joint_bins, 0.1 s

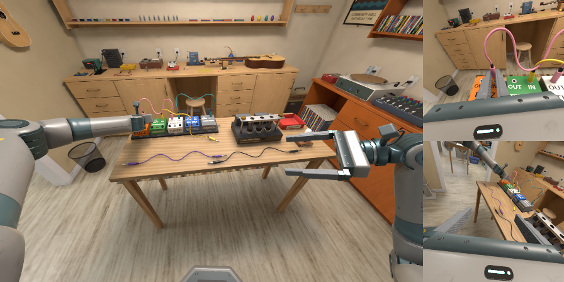R joints 16 43 20 133 -77 87 -28, 461 -249 239, 35 84 -42, 94 -32 13, 128. L joints 87 44 -111 79 14 -49 100, 899 442 100, 87 30 -40, 32 -95 -1, 13. Torso joints 666. Camera 139 1 578, 75 2 -67, 2 -100 0

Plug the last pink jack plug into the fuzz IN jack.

128 128 128 128 128 128 128 255 125 127 128 126 126 129 130 0 129
